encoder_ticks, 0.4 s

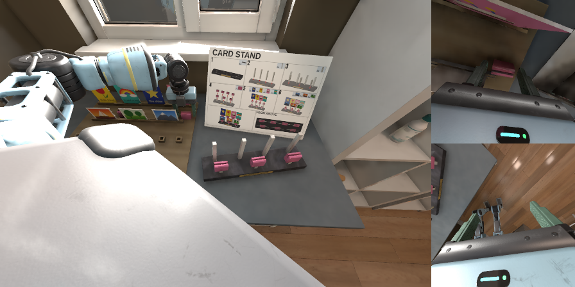R joints 141 62 -78 126 -64 107 -111, 375 -270 287, 1 1 -100, -1 -100 -1, 110. L joints 108 71 -87 96 85 -81 64, 497 454 35, 1 0 -100, 63 -78 0, 64. Torso joints 350. Base. Head 38 54. Camera 191 45 481, 46 36 -81, 61 -79 0
3651,2751,1161,3476,1314,3267,789,110,3281,2852,1056,3138,3010,1125,2779,64,350,0,0,2048,2480,2662

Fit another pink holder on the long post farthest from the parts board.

3650,2751,1161,3476,1314,3267,789,110,3281,2852,1057,3138,3010,1125,2779,33,350,0,0,2048,2479,2661
